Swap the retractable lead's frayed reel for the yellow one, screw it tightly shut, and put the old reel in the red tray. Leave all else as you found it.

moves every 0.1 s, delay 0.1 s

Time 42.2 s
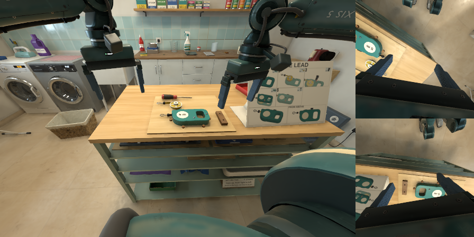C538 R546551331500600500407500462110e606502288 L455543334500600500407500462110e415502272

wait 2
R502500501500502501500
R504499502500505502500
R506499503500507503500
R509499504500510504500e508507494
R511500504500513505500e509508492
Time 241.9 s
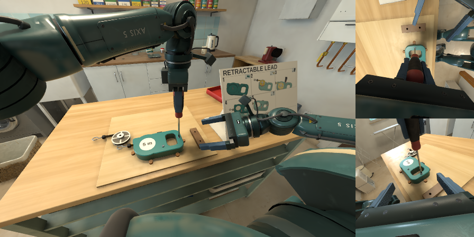C538 R518573320409538518519500598110e625535265 L499554331500600500487500401029e442511283

L500504501499533500500
hold
hold
hold
L500504500500521501500
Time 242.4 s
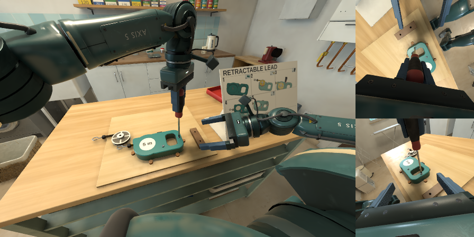C538 R518573320409538518519500598110e625535265 L499554331500600500453500412029e443513284

L500504500500537500500
L500504500500528500500
L500504500500512500500
hold
hold
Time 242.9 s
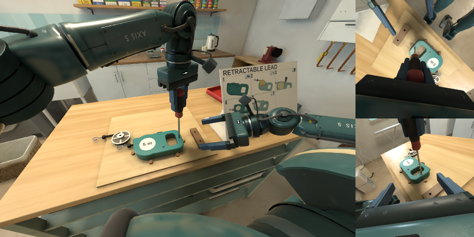C538 R518573320409538518519500598110e625535265 L499554331501600500426501432029e442514284

L500502500500496501500
L500499500500491501500
L499495500499493500500
L499490500
L499487500501500499500
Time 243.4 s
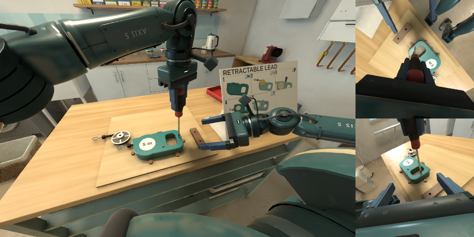C538 R518573320409538518519500598110e625535265 L499552331500600499433500426029e443513283

L497487500502501498500
L492492500504504494500e478494497
R499499500500499500460 L489498499506507490500
R493493502500497500460 L486500499507509488500
R487487505500494500460 L485500499507510487500
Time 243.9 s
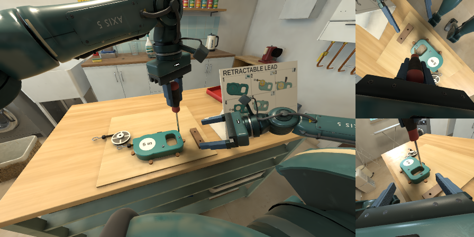C538 R517572320409538517518500598100e625535265 L495549331511599507428513432029e434511282

R480479509501490499464 L484500498508510487500
R474472512501487499500 L485500497508509487500
R470467513501486498500 L485500498508509487500
R469465513501485498500 L485499498507510487500
R469467513501485499500 L484499498507510487500
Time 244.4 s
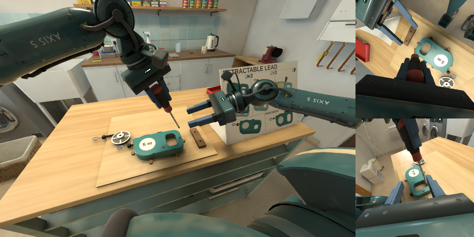C538 R505558325409541498496498600060e620541284 L487549330537591517424540449029e411519278

R470470511502486499490e467504549 L484499498508510487500
R473479507502489499500e471500537 L485499497508509487500
R477489503501493499500e477500526 L485499496508509487500
R479498500500496500500e483501518 L486499497507509488500
R479503499500498500500 L487499498506508489500
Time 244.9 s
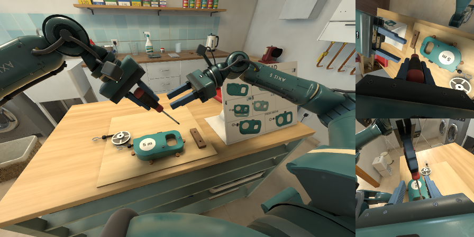C538 R489547329412543479475496597050e603544309 L478549328563575520430566473029e392535270

R480507497 L491499498504506492500
R480509495 L494499498503504495500
R482509495 L497499499
R486507496
R491505497 L500500501500500500500
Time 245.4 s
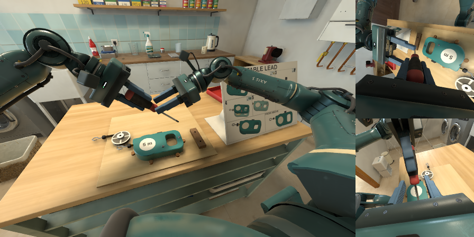C538 R479551327412543479475496597050e597545315 L475548328571568519435573480029e388540267

R494503498
R496502499 L500500500
hold
hold
hold
R499500500500501500486
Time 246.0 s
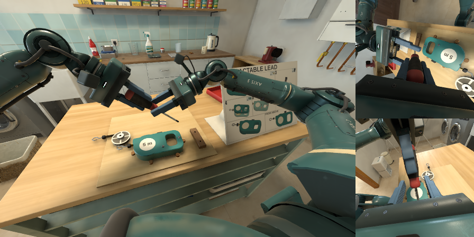C538 R477552327412543479475496597050e595545316 L475548328571568519435573481029e388540267

R499500500499501500460
R499499500499501500460
R500500501500500500465
R500500500500500500500
R500500500
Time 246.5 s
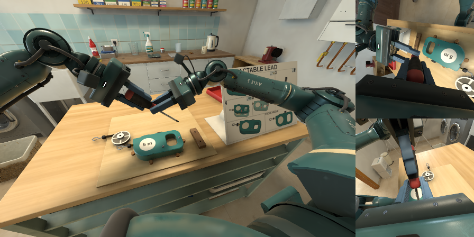C538 R477552327412543479476497597027e595545316 L475548328571568519435573481029e388540267

hold
hold
L500500500500500500526
hold
hold
hold
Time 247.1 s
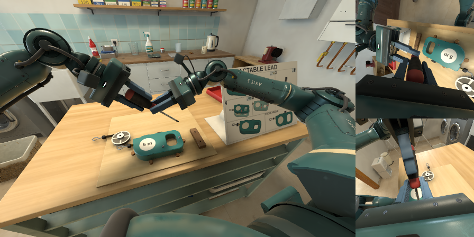C538 R477552327412543479476497597026e595545316 L475548328571568519435573481040e388540267

hold
hold
L496497499500500500525
L490490497
L480481494
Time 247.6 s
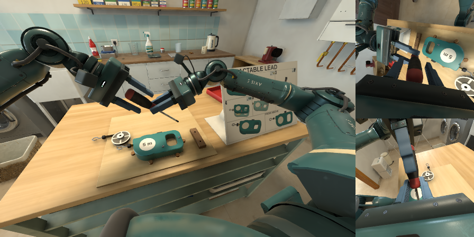C538 R477552327412543480476497597026e595545316 L473547328571568519435573480061e388540267

L471473492
R497502504501500498500 L466471488
R492506511501500496500 L463474482
R485511519502499492500 L460482475
R479516527504499489500 L459491468e476501464
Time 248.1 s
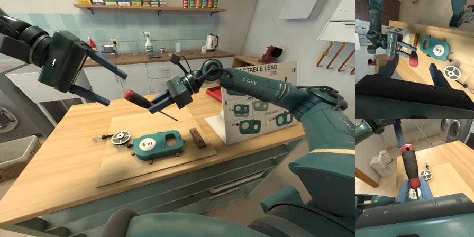C538 R474555332415549480475497597026e590545320 L454533319571568520435573481080e379536256

R475519534505500486500e460488521 L460497464e476502459
R474521537505500484500 L460498463
R473521539505500484500 L460498463
R473522540505500484500 L460498463
R473522540506500484500 L461498464
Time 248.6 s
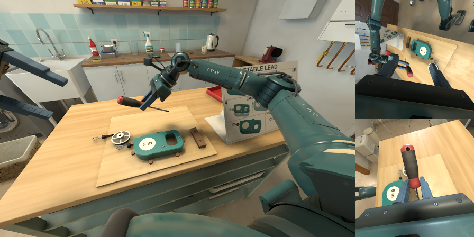C538 R461564350431570483473496596026e570540328 L434531301571568520435573480080e370537238

R473521540506500484500 L464499467
R475521537506500485500 L471499473
R478521533505500487500 L480499482
R482524528504500489500 L487500489
R489529518503500493500 L494500495
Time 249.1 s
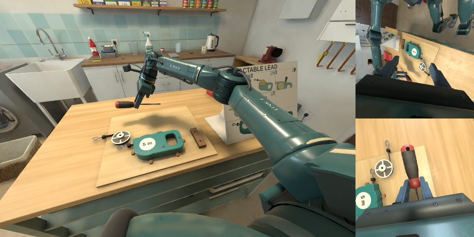C538 R448575370453588490471496596026e536536330 L418530287571568520435574481080e365540220

R494533509502500496500
R498529505 L501500500
R500521502
R500512500
R500507500
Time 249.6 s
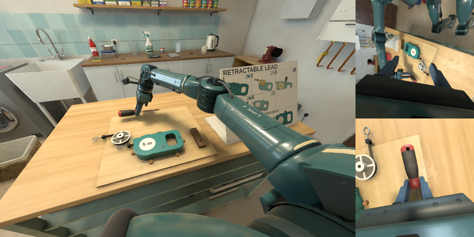C538 R445589374458590492471495596026e524542327 L417530286571568519435573481080e365540219

R500503500
R500501500
hold
R500500499
hold
hold
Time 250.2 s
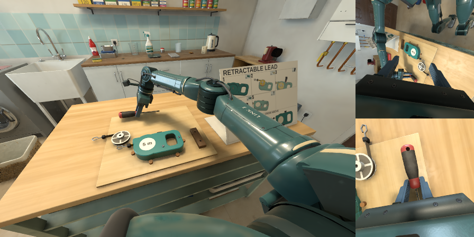C538 R445591374457590492471495596026e524543327 L417530286571568519435573480080e365540219

R500503500
R500507500
R500508500
R501507500501501500500
hold
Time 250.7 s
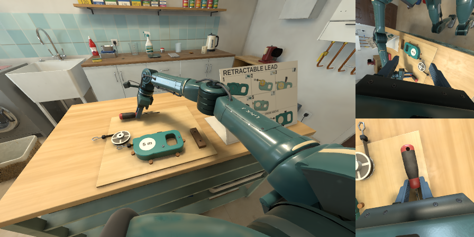C538 R445593374457590492471495596026e524544327 L417530286571568519435573480080e365540219

R500501500500500500500
hold
hold
R500500500500500500516
hold
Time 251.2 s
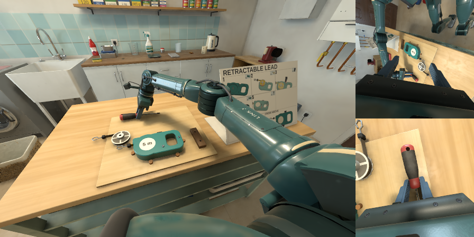C538 R445594374457590493472495596026e525544328 L417530286571568519435573480080e365540219

hold
R500501500
R500499500
R500492500
R500482500500500500503
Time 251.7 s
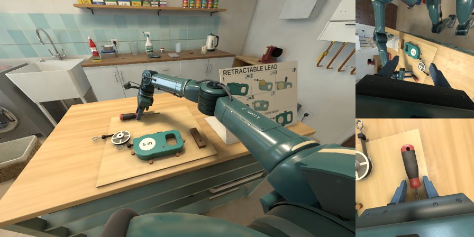C538 R445594374458590492472495596042e525544328 L417530286571568519435573480080e365540219

R499474498500501500500
R498471494500503502500
R495478484500508504500
R494489475499512507500
R493496469498513508500e536494506
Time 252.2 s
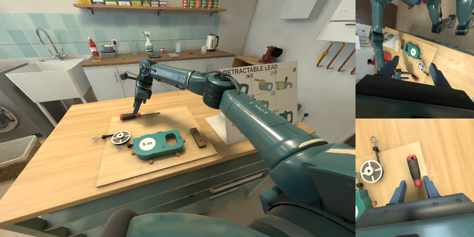C538 R444582370455589495478494597045e531538329 L417530286571568519435573480080e365540219

R492497467498514509500
R492498465499515509500
R492499465499515509500
R492498466498514509500
R493498466497514509500
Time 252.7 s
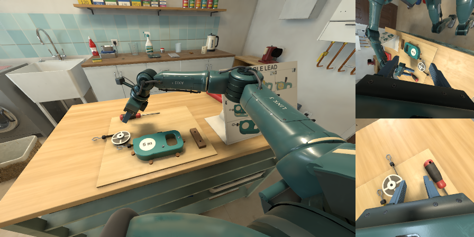C538 R440581350440579510508494599045e547534331 L417531286571568519435573480080e365540219

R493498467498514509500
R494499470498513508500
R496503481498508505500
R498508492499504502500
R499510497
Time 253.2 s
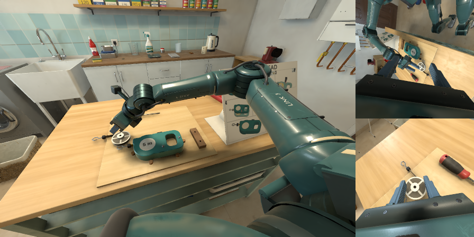C538 R437581337433572520528499596045e548532331 L417531286571568519435573480080e365540219

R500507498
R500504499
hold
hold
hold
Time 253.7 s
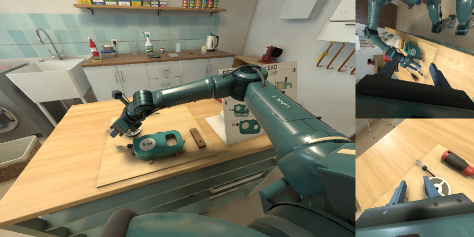C538 R437584336433571521529499596045e548534331 L417531286571568519435573480080e365540219

hold
hold
R504500506500501501500
R509500512
R514500517
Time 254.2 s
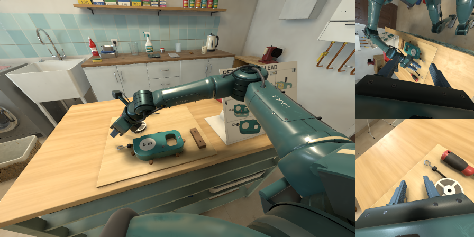C538 R437584337433571521530500595045e549534331 L417531286571568519435573480080e365540219

R516500520
R513501517500501500500
R509501512
R506500508e505496499
R504500506
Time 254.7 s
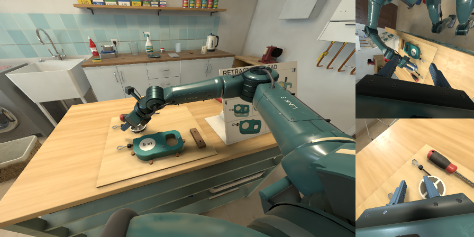C538 R444584345433571522531500595045e555535331 L417531286571568519435573480080e365540219

R502499503
R501500501
hold
hold
R505500507
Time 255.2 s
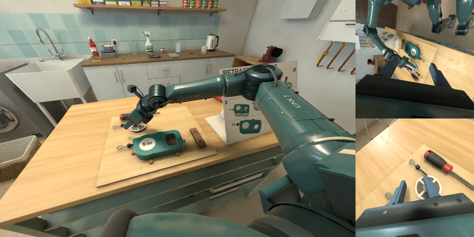C538 R445584347433571522531500595045e556533330 L417530286571568519435573480080e365540219

R509500513499501500500
R511500514
R509500511
R507500509
R504500506
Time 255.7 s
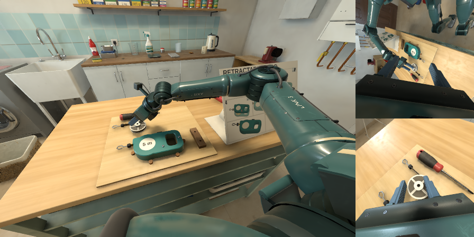C538 R450584353433571522532501595045e560534330 L417530286571568519435573480080e365540219

R502500503
R501500501500500499500
hold
R500500500
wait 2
R499506499
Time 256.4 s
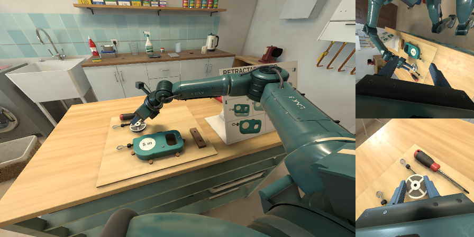C538 R451584354434571522532500595045e561534330 L417530286571568519435573480080e365540219

R499512498501501500500
R499514499
R500511499
R500506500
hold
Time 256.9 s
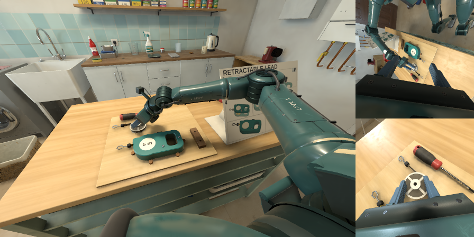C538 R450589353434571523533500594045e560537330 L417530286571568519435573480080e365540219

hold
hold
R500500500500500500460
R500500500500500500460
R500500500500500500460
R500500500500500500467
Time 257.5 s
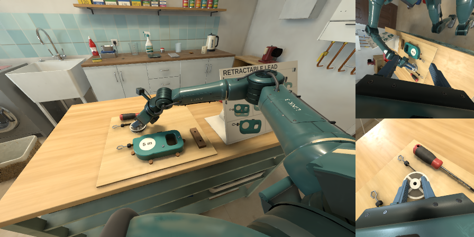C538 R450589353434571523533500594027e560537330 L417530286571568519435573480080e365540219

hold
hold
R500495500
R500486500
R500473501
R500461501e504479497
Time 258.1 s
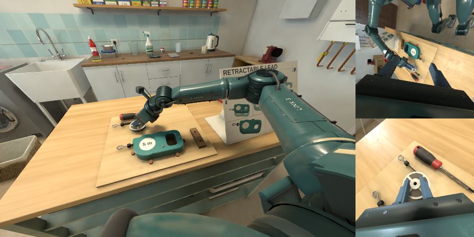C538 R450585353434571523533500594026e561534330 L417530286571568519435573480080e365540219

R500453501
R500449500
R500448500
R500447501500500501500
R499447501
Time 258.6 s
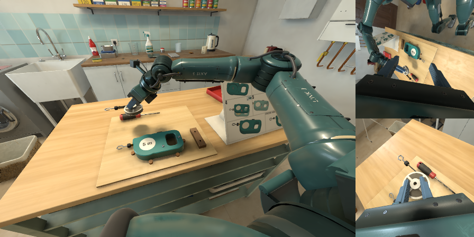C538 R451562354434571523533499594026e561525328 L417530286571568519435573480080e365540219

R500447500e495476494
R500447500
R500447501
R500449501
R500450501
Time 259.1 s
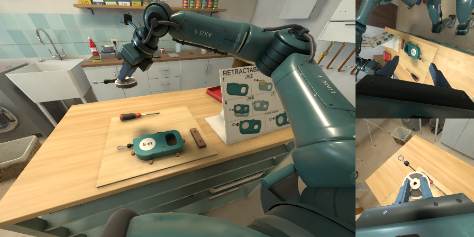C538 R451533354434571523533500595026e559513325 L417531286571568519435573481080e365540219

R499458500
R500469500
R500481501
R500490500
R500494500
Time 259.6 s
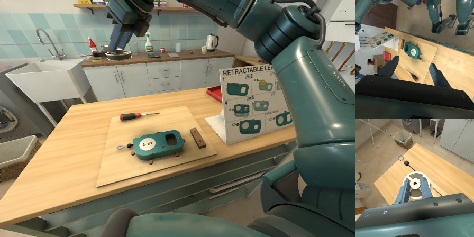C538 R451513354434571523533500594026e553506322 L417531286571568519435573480080e365540219

R500497500
R500498501
hold
R500500500
hold
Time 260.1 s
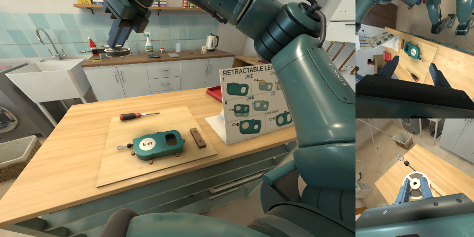C538 R451512354434571523533500594026e553505322 L417531286571568519435573480080e365540219

hold
B499498503
B495494512
B489488524
B484481537
B480475547
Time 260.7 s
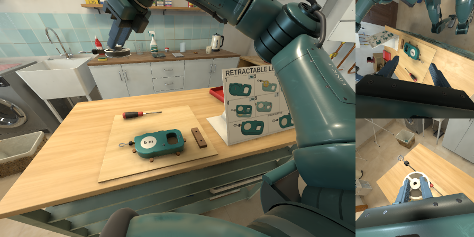C538 R451512354434571523533500594026e553505322 L417531286571568519435573480080e364540221

B476470556
B473466562
B472464566
B472464567
B473465566
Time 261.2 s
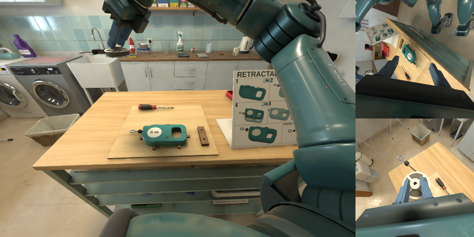C538 R451512354434571523533500594026e553505322 L417530286571568519435573481080e363540223

B475467562
B477471555
B480475547
B484481537
B490488525
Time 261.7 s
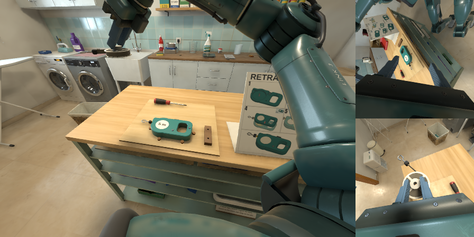C538 R451512354434571524533499594026e553505322 L417530286571568519435573481080e364540221

B495494512
B498497503
B498496499
B497492499
B495488500
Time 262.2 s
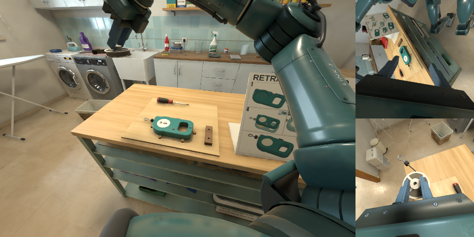C538 R451512354434571523533499594026e553505322 L417531286571568519435573480080e365540219

B493483500
B490479500
B489476500
B488474500
B487471500
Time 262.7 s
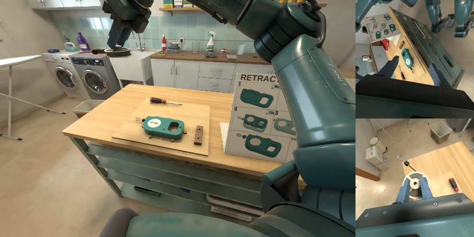C538 R451512354434571523533500594026e551505322 L417531286571568519435573481080e363540219

B486468500
B485466500
B484464500
B484463500
B484463500
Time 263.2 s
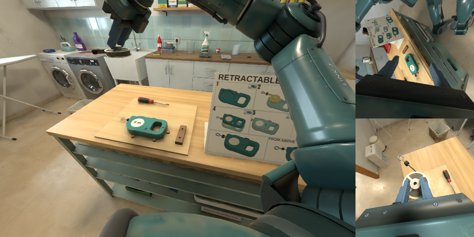C538 R451512354434571523533500594026e551505322 L417531286571568519435573480080e363540219

B483462500
B483462500
B483463500
B484463500
B485465499
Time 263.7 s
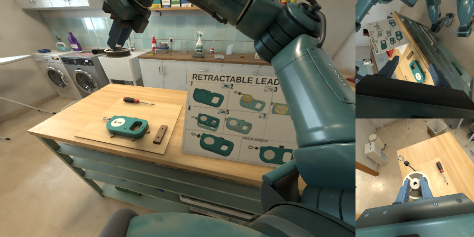C538 R451512354434571523533500594026e551505322 L417531286571568519435573480080e363540219

B485467499
B486469500
B487470500
B489474500
B490477500
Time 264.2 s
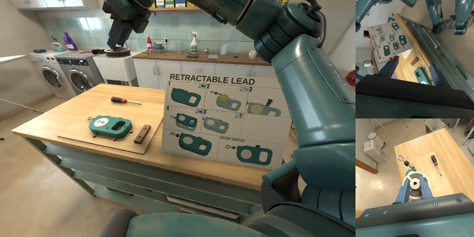C538 R451512354433571523533500594026e553505322 L417530286571568519435573480080e365540219

B491481500
B493484500
B495488500
B497492500
B498496500
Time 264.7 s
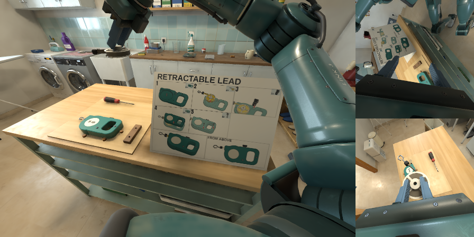C538 R451512354433571523533500594026e553505322 L417530286571568519435573480080e365540219

hold
hold
hold
hold
R502500500
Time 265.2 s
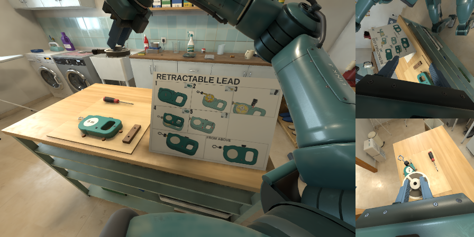C538 R451512354434571523533500594026e553505322 L417531286571568519435573480080e365540219

R510500503500501500500
R521499507500503500500
R534498512500504500500
R544499515500505500500
R550499517499506500500
